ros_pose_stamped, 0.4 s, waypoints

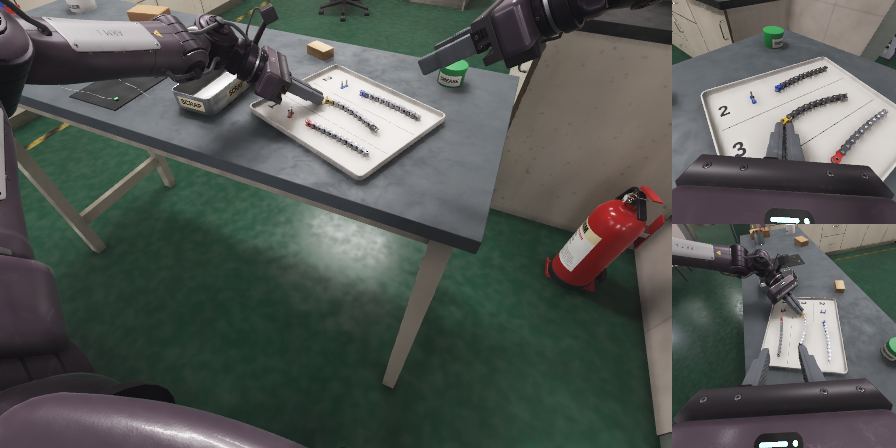R 598 103 1005, 13 78 -61, 99 -17 0, 40. L 698 336 841, 47 -68 -56, -82 -57 0, 3. Camera 127 34 1208, 59 27 -76, 41 -91 0
right_pose: {position: {x: 0.5975, y: 0.1026, z: 1.0047}, orientation: {x: -0.688, y: -0.577, z: -0.337, w: 0.284}}
right_gripper: {position: 0.0404}
left_pose: {position: {x: 0.6980, y: 0.3359, z: 0.8412}, orientation: {x: 0.782, y: -0.409, z: 0.416, w: 0.220}}
left_gripper: {position: 0.0033}

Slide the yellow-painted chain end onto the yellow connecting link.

right_pose: {position: {x: 0.5971, y: 0.1026, z: 1.0047}, orientation: {x: -0.688, y: -0.577, z: -0.338, w: 0.284}}
left_pose: {position: {x: 0.6983, y: 0.3356, z: 0.8406}, orientation: {x: 0.783, y: -0.410, z: 0.415, w: 0.218}}
left_gripper: {position: 0.0125}
